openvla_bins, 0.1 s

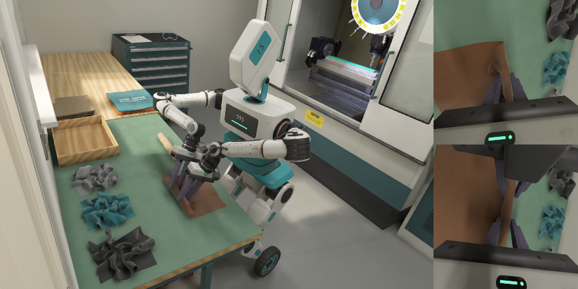R -180 176 1261, -36 93 5, -71 -24 -66, 27. L -136 218 1198, -55 77 32, -71 -24 -66, 27. Base. Camera 837, 8 -85 -51

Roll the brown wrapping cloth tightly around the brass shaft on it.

126 129 126 130 130 125 34 125 129 127 130 130 125 34 128 128 128
